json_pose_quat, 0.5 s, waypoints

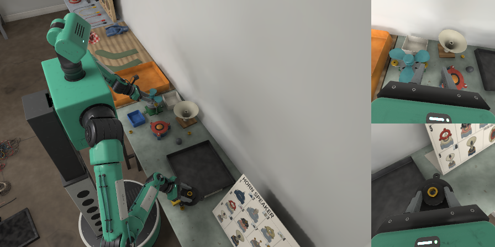R 357 -381 905, 69 -35 -64, -45 -89 0, 58. L 423 287 996, 74 -13 -66, -12 -99 6, 44. Base. Camera 32 -954 2183, 31 59 -75, 88 -47 0
{"right": {"position": [0.357, -0.381, 0.905], "rotation": [0.099, 0.881, -0.208, 0.413], "gripper": 0.058}, "left": {"position": [0.423, 0.287, 0.996], "rotation": [0.051, 0.910, -0.045, 0.408], "gripper": 0.044}, "base": [0.000, 0.000, 0.000]}

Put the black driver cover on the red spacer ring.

{"right": {"position": [0.360, -0.179, 0.918], "rotation": [0.018, 0.904, -0.044, 0.424], "gripper": 0.048}}
